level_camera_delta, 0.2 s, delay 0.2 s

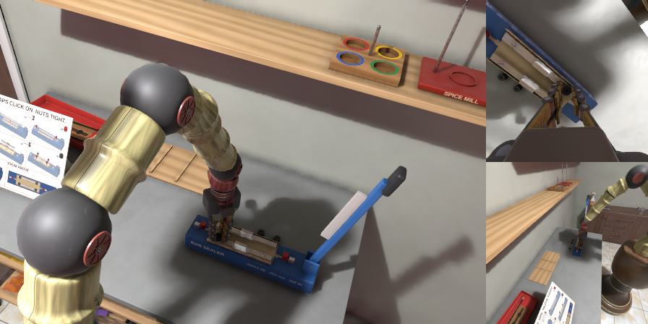R 19 982 749, -1 100 0, -92 -1 -40, 19. Base. Camera 1081, 6 68 73, 100 -9 0

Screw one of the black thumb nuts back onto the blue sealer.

R500500500500542500515 B500500500
